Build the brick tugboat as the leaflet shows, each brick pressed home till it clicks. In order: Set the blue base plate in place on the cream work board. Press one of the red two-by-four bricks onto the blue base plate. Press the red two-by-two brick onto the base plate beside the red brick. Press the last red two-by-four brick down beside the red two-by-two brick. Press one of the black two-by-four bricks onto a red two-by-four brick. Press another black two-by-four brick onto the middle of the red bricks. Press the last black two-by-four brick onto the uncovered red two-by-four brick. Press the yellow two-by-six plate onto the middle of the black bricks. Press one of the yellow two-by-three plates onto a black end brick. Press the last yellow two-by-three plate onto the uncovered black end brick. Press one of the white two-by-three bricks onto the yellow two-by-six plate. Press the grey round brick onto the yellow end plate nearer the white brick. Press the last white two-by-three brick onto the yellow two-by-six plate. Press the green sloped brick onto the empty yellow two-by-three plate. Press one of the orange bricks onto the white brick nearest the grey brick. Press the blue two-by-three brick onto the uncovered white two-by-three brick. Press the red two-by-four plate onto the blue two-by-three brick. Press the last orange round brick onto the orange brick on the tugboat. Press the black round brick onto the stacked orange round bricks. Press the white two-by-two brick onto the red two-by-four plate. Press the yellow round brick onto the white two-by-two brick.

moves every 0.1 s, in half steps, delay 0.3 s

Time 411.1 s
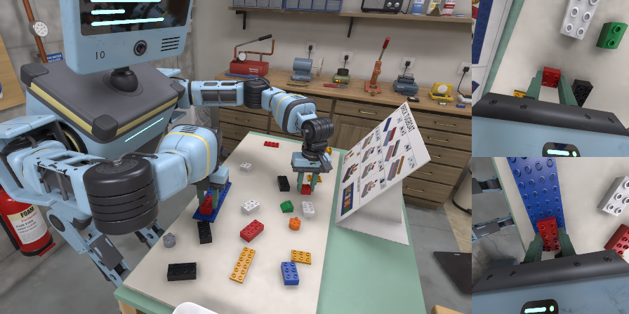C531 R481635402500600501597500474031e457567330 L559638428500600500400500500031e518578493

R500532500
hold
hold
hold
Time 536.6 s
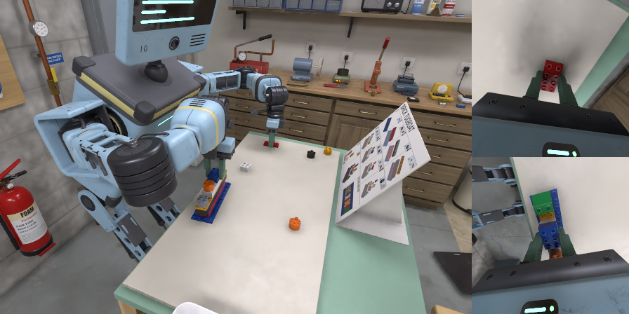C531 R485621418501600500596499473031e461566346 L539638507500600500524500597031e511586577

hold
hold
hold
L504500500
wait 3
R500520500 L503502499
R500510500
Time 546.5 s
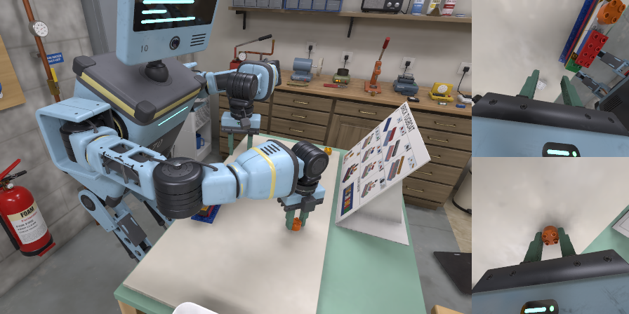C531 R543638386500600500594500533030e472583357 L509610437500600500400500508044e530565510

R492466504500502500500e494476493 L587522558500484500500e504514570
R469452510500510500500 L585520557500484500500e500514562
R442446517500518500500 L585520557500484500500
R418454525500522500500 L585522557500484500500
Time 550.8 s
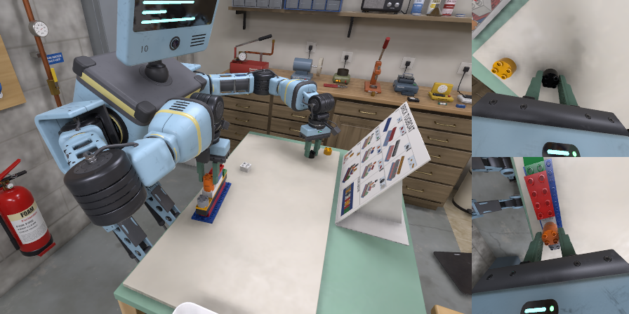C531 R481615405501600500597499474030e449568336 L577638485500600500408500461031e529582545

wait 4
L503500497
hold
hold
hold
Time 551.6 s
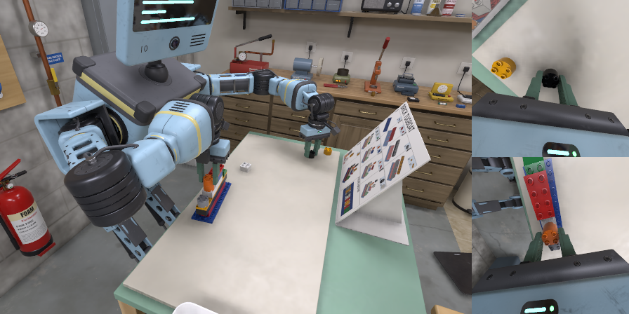C531 R481615405501600500597499474030e449568336 L577638485500600500408500461031e529582545

R498520499
R500510500
R500504500
R500502500499500502514
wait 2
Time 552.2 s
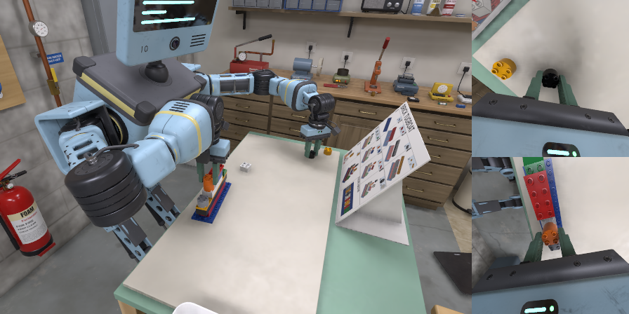C531 R481615405501600500597499474030e449568336 L577638485500600500408500461031e529582544

hold
hold
hold
R500498500 L500498500
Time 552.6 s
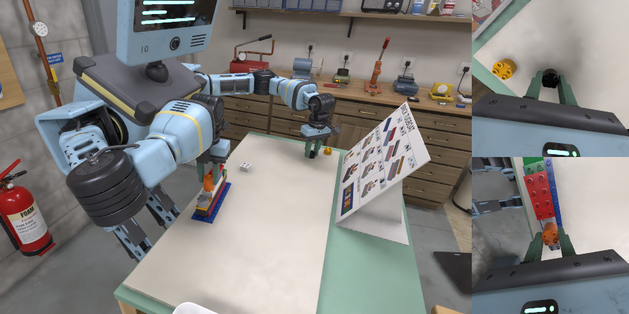C531 R481615405500600500597500474030e449568336 L577638485500600500408500461031e529582545

R500484500 L498484499
R500466500 L493468495500502500500
R501442498 L473458479500506500500
R507426492500502500500e493460508 L451456460499510502500
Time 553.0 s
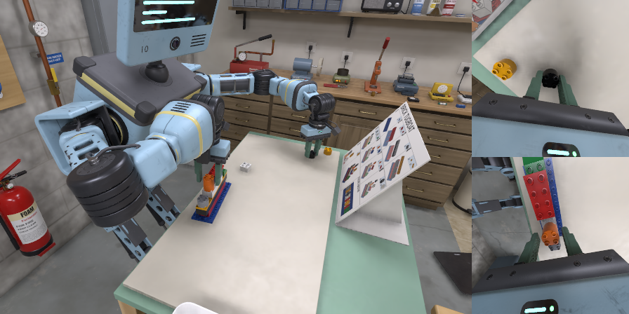C531 R481615405500600500597500474044e449567336 L577638485500600500408500461031e529582545

R522436476500504500500e489470502 L431462445500512500500
R539460459500508500500e487488495 L420474438500514500500
R553484443500510500500 L416480433502518501500
R564500432500512500500 L416478433501518503500
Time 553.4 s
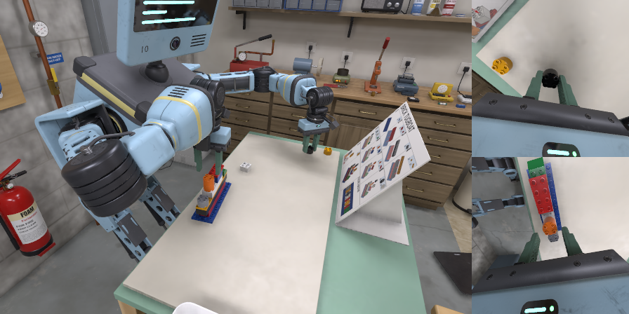C531 R483602404500600500596500473044e448561337 L570629478500600500406500466031e529578543

R567514429500514500500 L416478433499516502500e506484462
R567520429500514500500e500516496 L416478433499516502500e504480455
R567524429498514499500 L415480435500518500500
R566526431498514499500 L416478433500518500500
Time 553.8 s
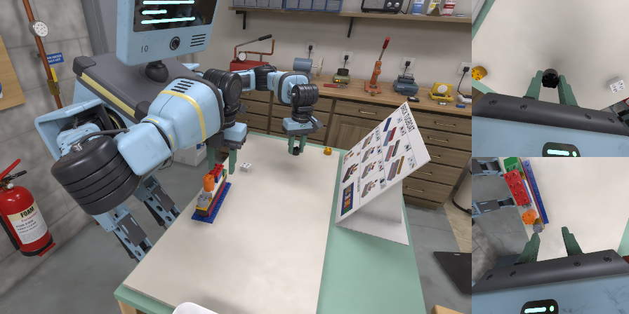C531 R495599391500600500594500466044e446564335 L552624464500600500402500478031e531575536

R564530432500512500500 L415480435500516500500
R560526435501512498500 L416478433500516500500
R548520452499510497500 L414478432499516502500
R531514469498506499500 L415480435499516502500
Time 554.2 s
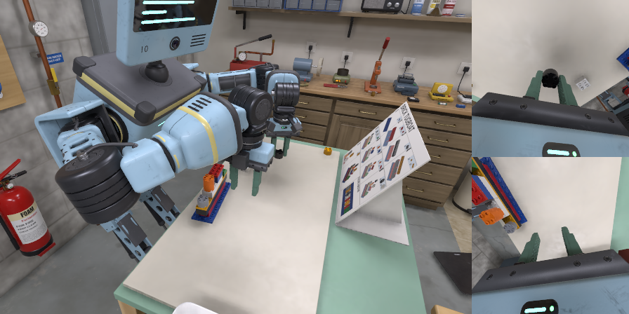C531 R509604376499600500590501456044e448567335 L534619449500600500400500491031e531571523

R516506487 L417478435500516500500e484478424
L418478433500516500500e478474421
L416478433500518500500
L415480435499518502500
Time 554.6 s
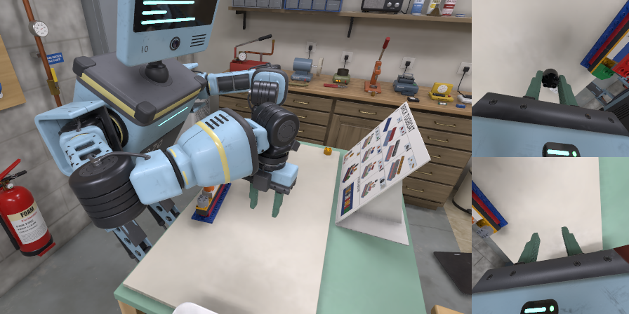C531 R518608366499600500587501450044e450569336 L516614434500600500400500503031e529567506

R500502500 L416478433499516502500
L418480433498516499500
L424484440498516499500
L435490450500512500500
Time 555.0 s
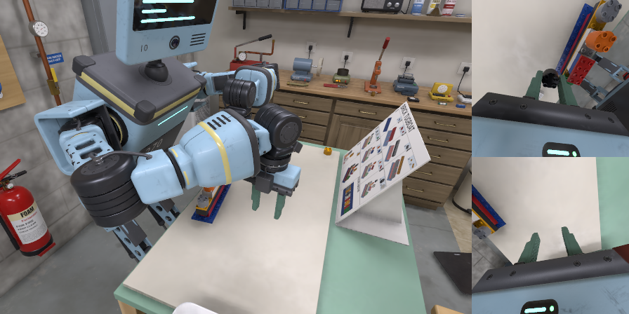C531 R518608366500600500587500451044e450569336 L498609419500600501401500516031e523563488

L460498470499508502500
L483506487
L497506497
hold
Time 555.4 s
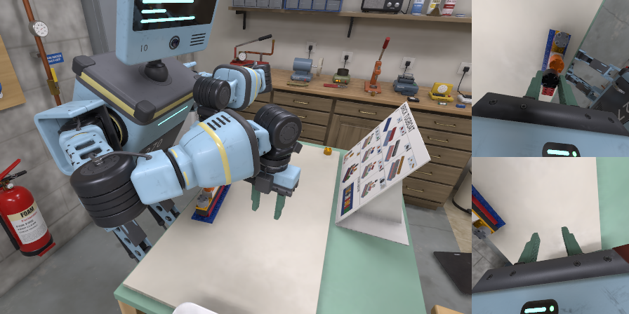C531 R518608366500600500587500451044e450569336 L483606406500600501403500526031e515561475

hold
hold
hold
hold
hold
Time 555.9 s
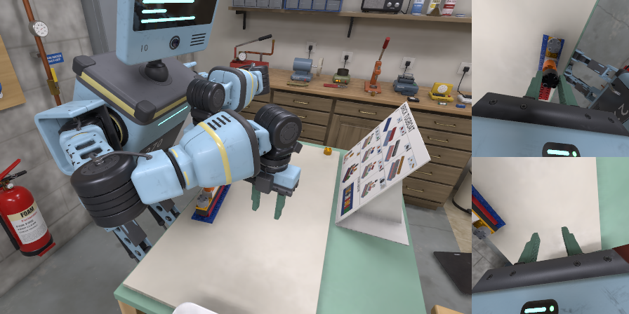C531 R518608367500600500587500451044e450569336 L482607406499600500404499527031e515562474

hold
hold
hold
L498500499
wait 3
L500502500500502500500
L502506501500506500500
L503510499500506500500
L501510498
L500510500500502500500
L500510500
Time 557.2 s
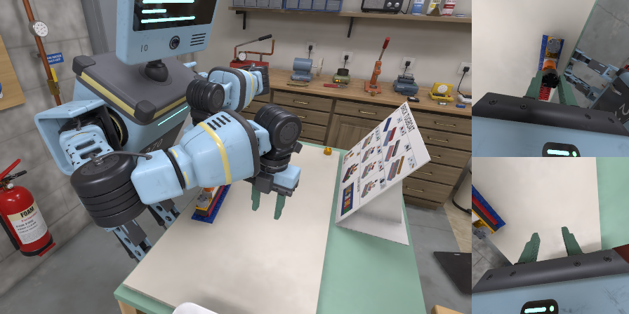C531 R518608367500600500587500451044e450569336 L482608405499600500404499529031e515563474

L504508500
L504504500
L501504498
L497506497
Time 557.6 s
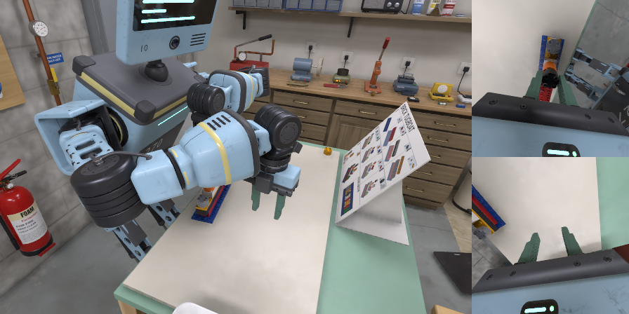C531 R518608367500600500587500451044e450569336 L482610405499600500405499530031e515563474

L498514499
L500520500
L500526500
L500530500
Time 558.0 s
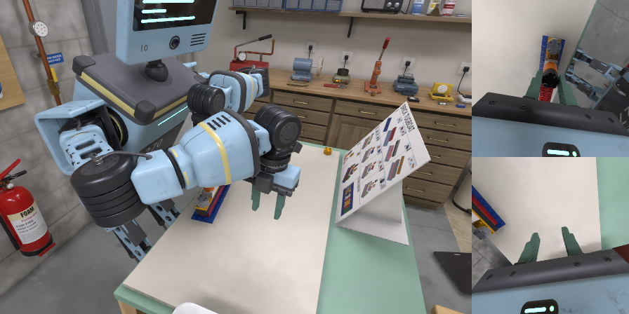C531 R519608367500600500587500451044e450569336 L482610405500600500405500530031e515564474

hold
hold
L500520500
L500508500
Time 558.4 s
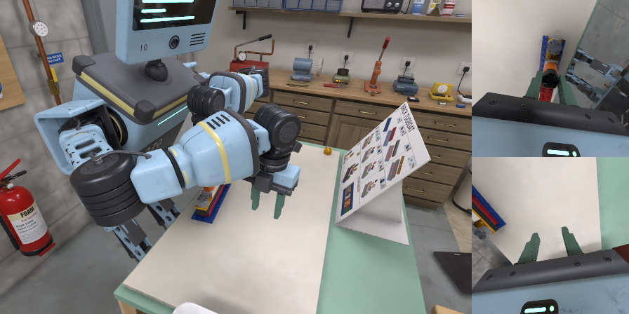C531 R518608367500600500587500451044e450569336 L482611405500600499405500530031e515564474

L500504500
L498502499500500500514
hold
L500500500
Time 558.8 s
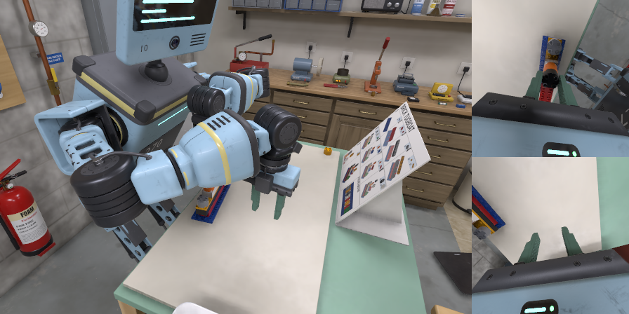C531 R518608367500600500587500451044e450569336 L482611405500600500405500530031e515564474

hold
L500496500
L500482500
L501466503
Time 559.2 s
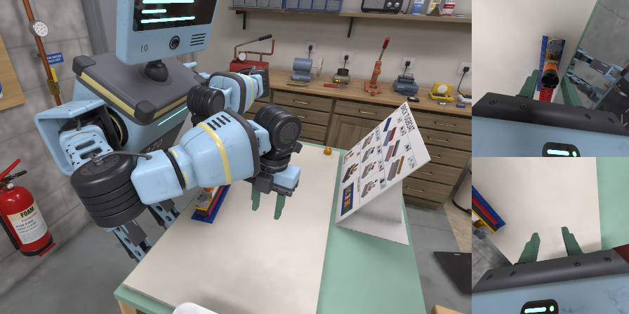C531 R518608366500600500587500451044e450569336 L482611405500600500405500530045e515564474

L517454513
L533450525500498500500
L557472542
L576498554500498500500
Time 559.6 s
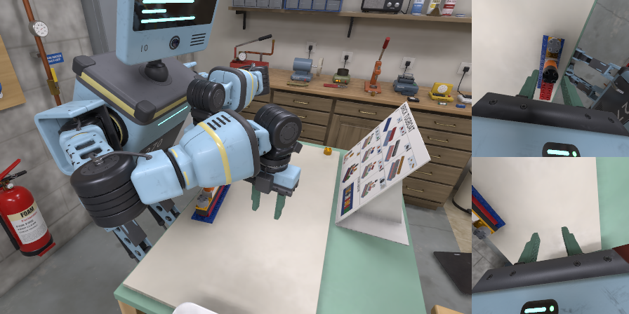C531 R518608366500600500587500451044e450569336 L483604406500600500405500530045e515561476

L586516562502496501500
L586520562
L584522561500498500500
L584522561500498500500
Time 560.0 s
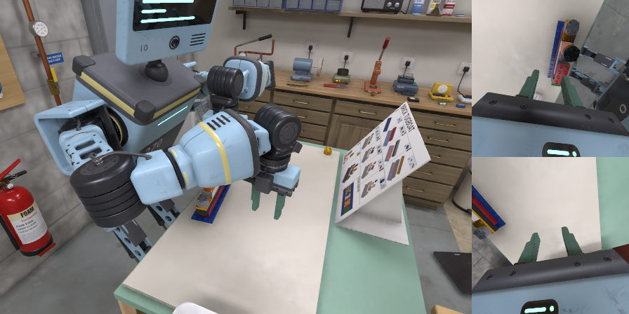C531 R518608367500600500587500451044e450569336 L498602417499600500404500528045e523561489

L584520561500496500500e523512577
L584520561e518512573
L584520561500498500500
R499500502 L583522563501496498500
